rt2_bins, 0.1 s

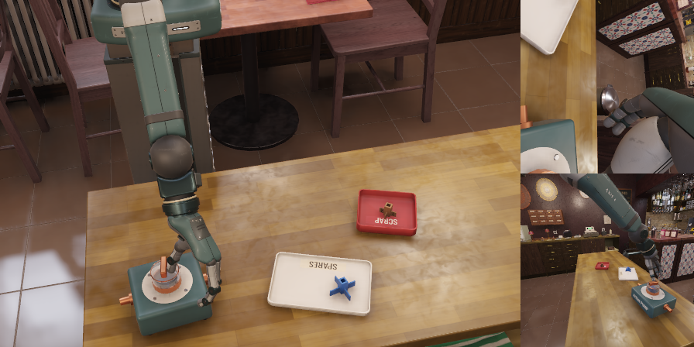R 774 101 917, 21 -40 -89, 72 68 -14, 78, tips 21 -1 124, 21 91 125, 4 92 125. Camera 1498 205 1813, -75 4 -66, 9 100 -4

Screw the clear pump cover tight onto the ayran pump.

0 125 119 128 128 128 125 62 127 129 128 128 128 128 128 128 128
